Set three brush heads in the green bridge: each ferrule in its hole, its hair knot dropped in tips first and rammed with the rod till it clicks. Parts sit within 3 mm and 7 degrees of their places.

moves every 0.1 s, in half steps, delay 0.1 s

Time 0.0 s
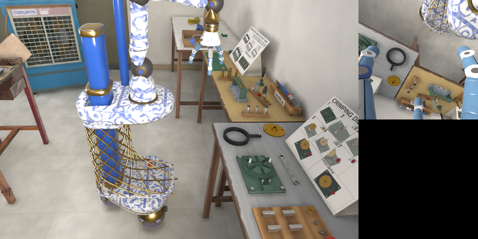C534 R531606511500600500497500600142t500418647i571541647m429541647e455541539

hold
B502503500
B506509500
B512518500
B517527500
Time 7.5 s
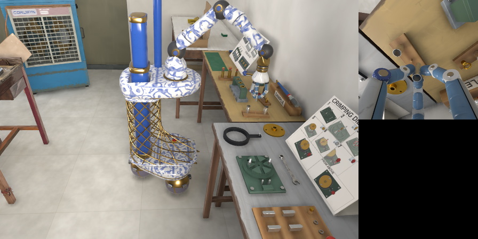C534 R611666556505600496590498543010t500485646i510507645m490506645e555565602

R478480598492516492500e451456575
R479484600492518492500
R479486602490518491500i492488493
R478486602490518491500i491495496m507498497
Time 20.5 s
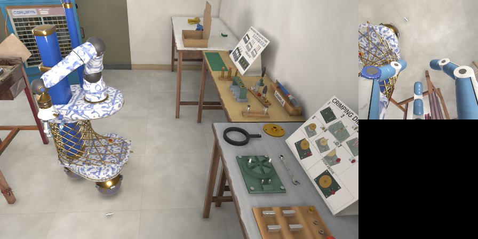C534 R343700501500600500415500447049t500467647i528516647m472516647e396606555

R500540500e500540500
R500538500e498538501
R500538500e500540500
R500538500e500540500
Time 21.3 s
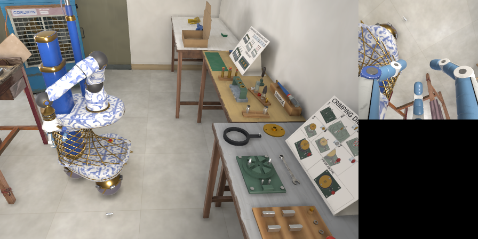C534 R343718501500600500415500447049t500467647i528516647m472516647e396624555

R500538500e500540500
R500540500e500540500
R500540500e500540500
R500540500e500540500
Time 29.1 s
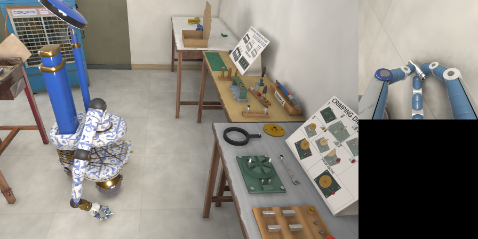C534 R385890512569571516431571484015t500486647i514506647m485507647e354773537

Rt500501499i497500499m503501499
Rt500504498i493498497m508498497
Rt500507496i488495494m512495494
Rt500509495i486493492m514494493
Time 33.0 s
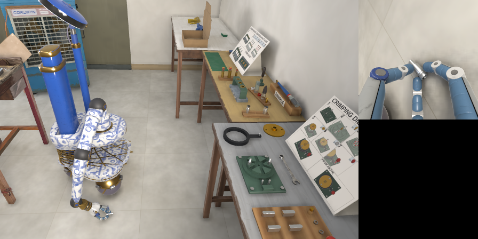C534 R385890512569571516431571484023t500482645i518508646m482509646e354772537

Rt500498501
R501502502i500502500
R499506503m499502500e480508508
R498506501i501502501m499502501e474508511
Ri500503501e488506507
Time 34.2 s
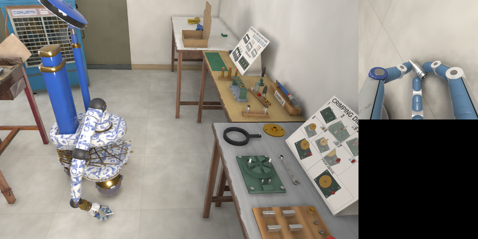C534 R385890512569571516431571484025t500479646i518508646m482508646e351773538

R503498503t500505500m505500500
Rt500502499i495498498m505498498
Rt500506497i491495495m509495495
Rt500509495i486492492m514492492
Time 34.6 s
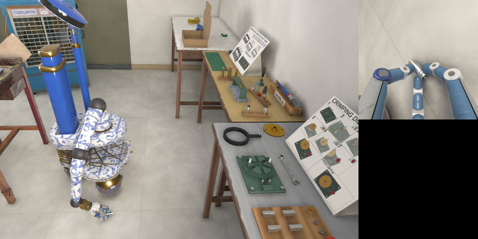C534 R386889512569571516431571484016t500484646i514507646m485508647e351772537

Rt500510495i485492491m516492491
Ri485494492
Rt500504498i484495492
Rm516495492
Ri484496492m516496492
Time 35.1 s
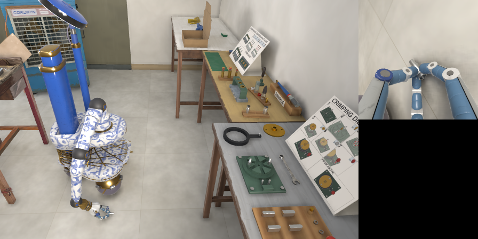C534 R386889513569571516431571484008t500491643i513504645m487504645e351772537

R500496500t500503499
R500488500
R500478500
R500468500t500502499i485497493m515497493
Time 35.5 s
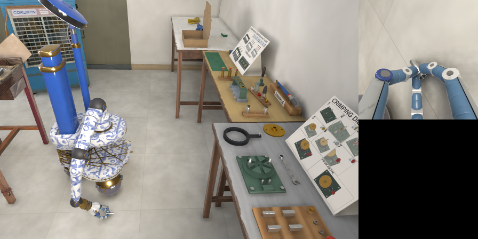C534 R386888512569571516431571484008t500491643i513504645m487504645e351770536

R499458498i486498493m514498493
R499448498t500501499i487498494m513498494
R498452501i487499494m513499494
R500464500
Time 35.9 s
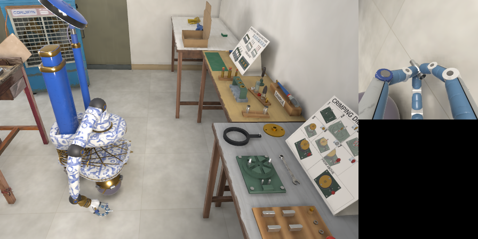C534 R386879512569571516431570484009t500490643i513504645m487504645e348759531

R500480500t500502499i485498493m515498493
Rt500503499i484496492m516496492
Ri483496492m517496492
Ri483496491m517496491
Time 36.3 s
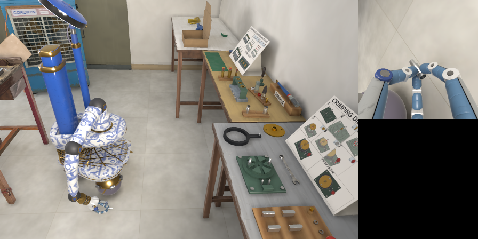C534 R385874512569571516431571484009t500491643i513504645m487505645e347753529

Ri484497492m516497492
R500498500t500501500i485498493m515498493
R500494500i486499493m514498493
R500486500t500499500i486499494m513499494e498486501
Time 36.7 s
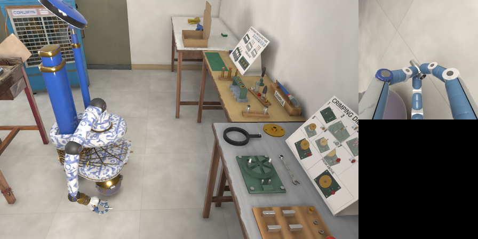C534 R386874513569571516431571484009t500491643i513504645m487505645e348753529

R500480500t500499500i487499494e498480501
R500476500i488499495m512499495e501476502
R500470500i486498493m514498493e500470500
R500462500t500502499i484497492m516497492e500462500
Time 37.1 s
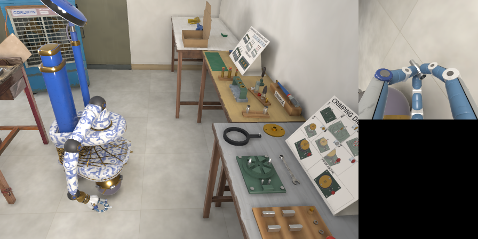C534 R385869512569571516431571484010t500490643i513505645m486505645e347749528

R500456500e499456498
R500450500t500503499i483497492m517497492e498450496
R501454502e499454498
R500458500t500501500e500458500
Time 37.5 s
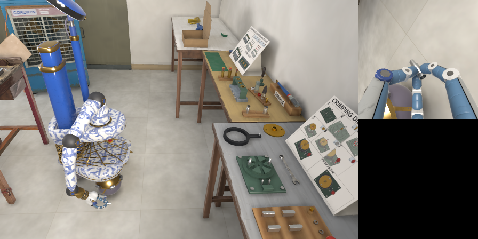C534 R385859512569571516431571484009t500491643i513505645m486505645e347739528

R500462500i484498492m516498492e500462500
R500464500m515498493e500466500
R500464500t500499500i486498493e500464500
R500464500m514499494e500464500
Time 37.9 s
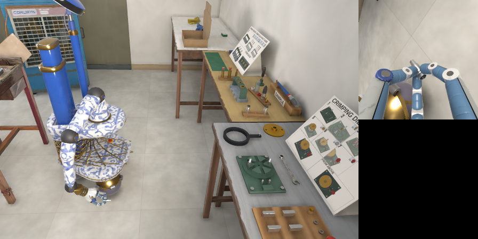C534 R385851512569571516431571484009t500491643i512505645m486505645e347731528

R500464500t500499501i486499494e500464500
R500464500e500464500
R500468500e501468502
R500466500e501468502
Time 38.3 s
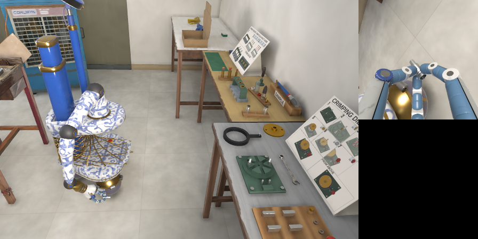C534 R385843512569571516431571484010t500489644i513505645m486505645e347723528

R500460500t500499500i487499494m512499495e500460500
R500460500t500498500i488499494m512500495e500458500
R500460500i489500495m511500496e500460500
R500462500t500502499i492497496m509497496e500462500
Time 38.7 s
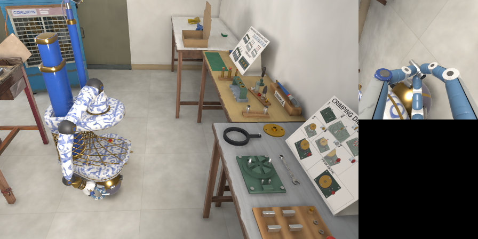C534 R385835512569571516431571484011t500488644i513505645m486506646e347714528

R500466500e500466500
R500466500t500505498i488496494m512495494e500468500
R500464500i486496493m514495493e500464500
R500466500e500466500
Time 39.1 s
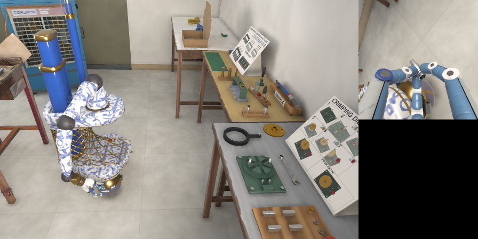C534 R385827512569571516431571484009t500490643i513504645m486504645e347707528

R500468500i487497494m513497494e501468502
R500460500t500502499i488497494m512498494e500462500
R500458500t500501499i489497495e500458500
R500460500i489498495m511498495e500460500
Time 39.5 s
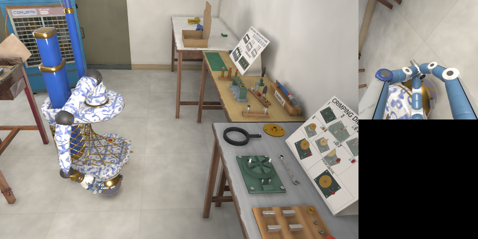C534 R385819512569571516431571484009t500490643i513504645m486504645e347699528

R500462500m511499495e500462500
R500462500e500462500
R500462500t500502499i487497494m513498494e500462500
R500466500t500503499e501466502
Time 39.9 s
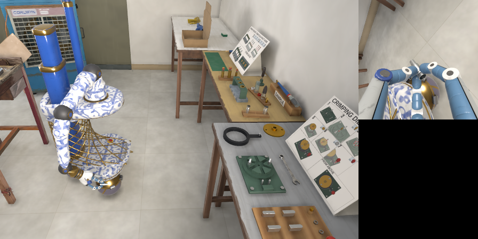C534 R385810512569571516431571484009t500490643i513504645m486505645e347690528

R500462500i486497493m514497493e500464500
R500460500e500460500
R500460500e500460500
R500464500t500502499m513497494e501464502
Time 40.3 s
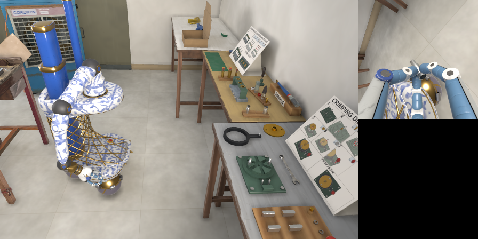C534 R385802512569571516431571484009t500491643i513504645m487505645e347682528

R500460500t500501499i487498494m513498494e500460500
R501458502m512498495e500458500
R502458499i488498495e500458500
R502462499t500501500i487498494e500462500
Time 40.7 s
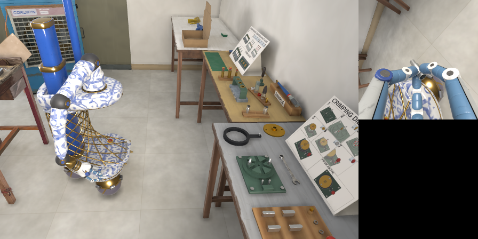C534 R385793513569571516431571484009t500490643i513504645m486505645e347673528

R500464500t500502499i486497493m514497493e500464500
R500464500e500464500
R500464500m514498493e500466500
R500464500t500501500e500464500
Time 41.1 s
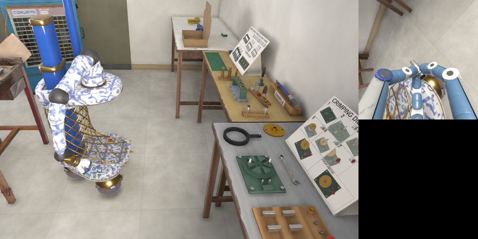C534 R386785512569571516431571484009t500491643i513504645m487505645e347665528

R500466500e500466500
R500466500i485498493e500466500
R500468500i486498494m513498494e501470502
R500474500i487499494m513499494e502476506
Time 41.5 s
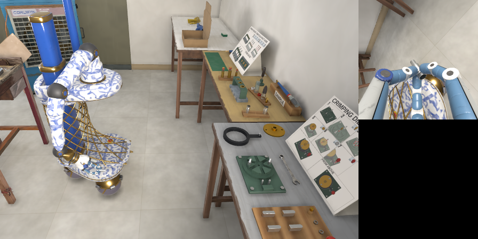C534 R386778512569571516431571484009t500490643i513504645m487505645e347657528

R500482500t500500499m512499495e502484504
R500488500t500499500i488499495e501488502
R500494500m512499495
Rt500502499i485497492m515498493
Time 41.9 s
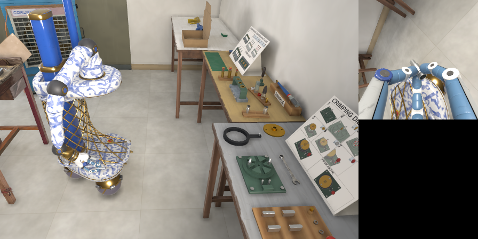C534 R386774512569571516431571484010t500490643i513504645m486505645e347654529

Rt500504498i483496491m516497492
hold
Rt500503499m517496491
R500498500
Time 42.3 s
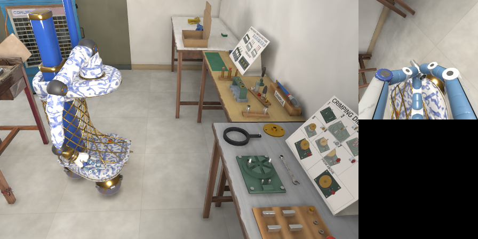C534 R386775512569571516431571484008t500491642i513504645m486505645e347653529

R507492501499498503500t500501500m517497492
R516486502500494504500i484498493m516498493
R530476505501490508500i485498493m515498493
R544466508502486514500t500499500i486499493m514498493
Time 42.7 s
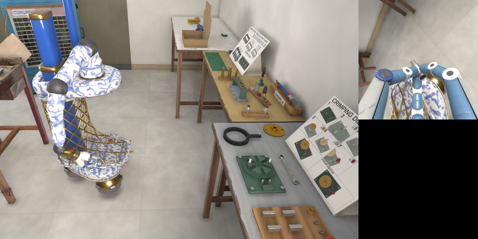C534 R388773513566572518430569482009t500491643i513504645m487505645e349651527

R561452511500478520500i487499494m513499494
R572440518497472523500t500498501m512499495
R581432523496470526500t500501500i485498493m515498493
R585426527494468528500t500504498i486495493m514494493
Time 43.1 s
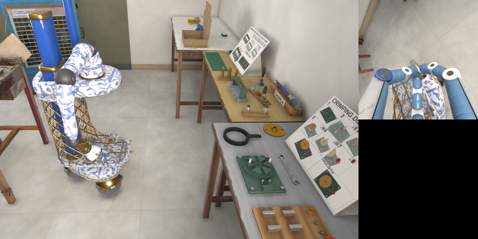C534 R401762516551582527424557468010t500490643i513504645m486505645e364635522

R586422534493466529500
R583422539490466528500t500502499i487496494m513495494
R581420544488466529500m513497494
R580420547486466528500i488498494m513498494
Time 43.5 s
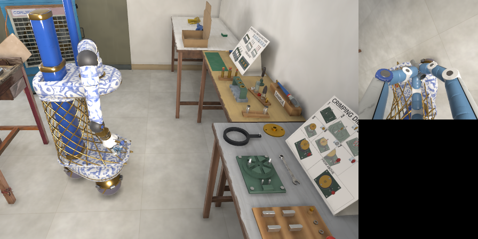C534 R418746524525592530425538446009t500491643i513503645m486504645e393613527

R575418549484466524500t500501500i489498495m512498495
R572418553482466525500m511499495
R569418556480466524500t500500499i490499496
R567418561479466522500t500499500i491500496m510500496
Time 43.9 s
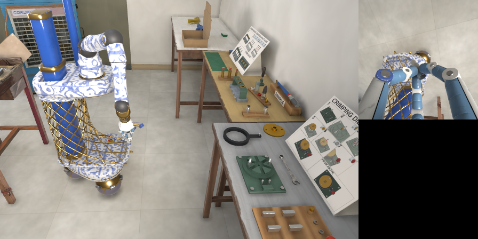C534 R433728535501598520436516424009t500490644i513504645m486504646e420594549

R561416563477468518500m509500496
R557418565475468517500t500501500i489498495m512498495
R554418566474468515500t500504498i487496493m513495493
R551416570473468513500i486496493m514495493
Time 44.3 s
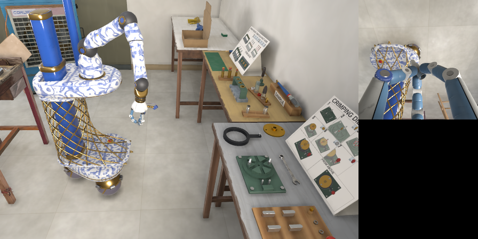C534 R445710548486599500456494410009t500490643i513504645m486505646e433580581

R545416572472468512500
R541418574472468510500t500502499
R538418575470468506500m513497493
R534418577469468504500i487497494
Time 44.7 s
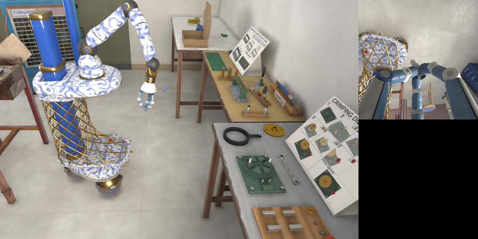C534 R454692563483596476480473406008t500491643i513503645m486504645e431571613

R529416579468468502500
R525418581470468500500
R521418582471468497500t500503499i486496493m514497493
R517420584470470495500i485496493
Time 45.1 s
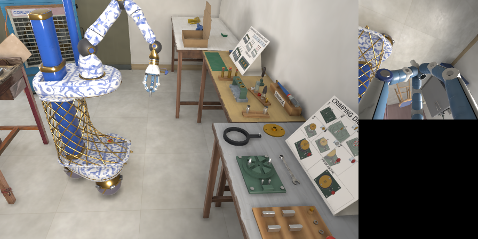C534 R460674580492588453502453412008t500491643i513503645m487504645e416565639

R512422586469470493500
R507424586470470491500t500502499i486497494m514497494
R502428584471470488500t500501499i487498494m513498494
R498434579475472487500i488498494m512499495
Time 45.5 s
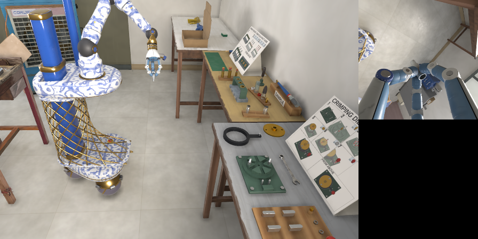C534 R463658597511577437517436425008t500491643i513503645m487504645e395562655

R498446568479476487500t500499500i489499495m511499496
R497458555483480490500t500501500m511499495
R496472538486486493500i487498494m513498494
R497482525491492495500t500502499m513497494
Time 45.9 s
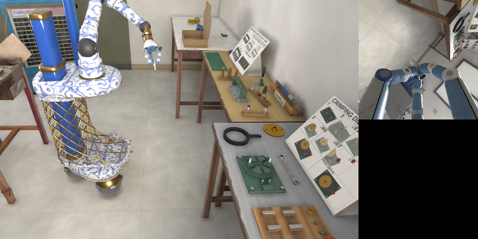C534 R463647611529566431523425438009t500490643i513503645m486505645e377563662

R499492513495496498500m512498494
R500496504t500501500i489499495m511498495
Rt500499500m511499495
Rt500501500
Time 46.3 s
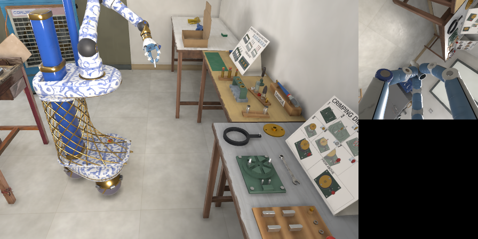C534 R462645613531564429524423441009t500490643i513504645m486505645e372564664

Rt500500499
Rt500501500i488499495m512498495 B501500500
B505500500
Rt500502499i486498493m514497493 B510501500
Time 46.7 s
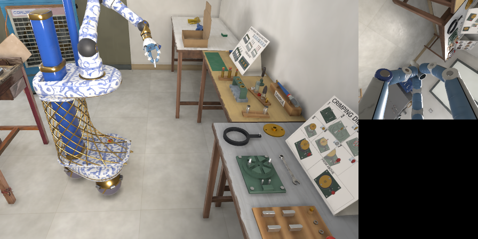C534 R463645613531564429524423441009t500490643i513504645m486505645e373564664

Rm513497494 B514501500
Rt500501500i488499495m512498495 B518501500
B522501500
Ri487499494m513498494 B525501500
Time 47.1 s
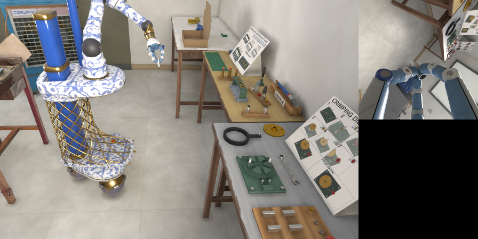C534 R470645614531564429524423441009t500491643i513504645m486505646e379564665

Rt500500499i488499495m511498495 B529502500
Rt500499500i490500496m510499496 B532502500
Rt500498500i491500496m509500496 B536502500
Rt500499500i489499495m511499495 B539502499
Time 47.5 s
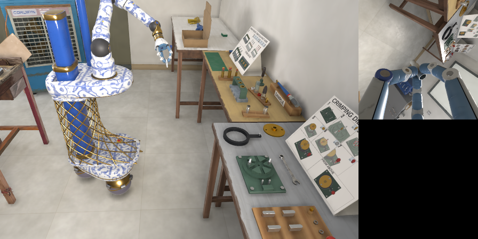C534 R483645615531563429524423441010t500490643i513504645m486505646e391564666

Rt500502499i488496494m512496494 B541502499
Rt500505498i486495492m515494492 B543503500
Rt500505498i485495492 B545503500
B548503500
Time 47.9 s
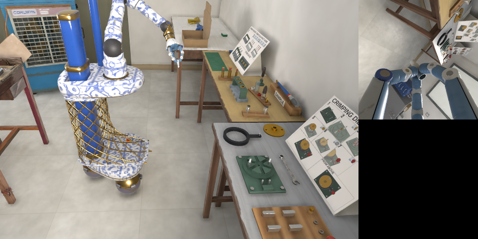C534 R501645617531564429524423441008t500491643i513503645m486504645e409564668

B549503500
Rt500502499i486497493m514496493 B550503500
Ri487497494 B550503500
Ri487498494m514497494 B551503500
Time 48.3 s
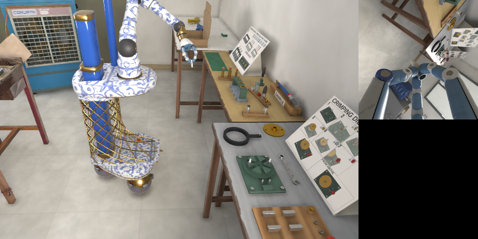C534 R523645619531564429524423441008t500491643i513503645m486504645e430564670

Rt500501499m513497494 B551503499
Ri488498494 B551503499
Rm513498494 B550503500
Rt500503499i487498494m514497493 B549503500
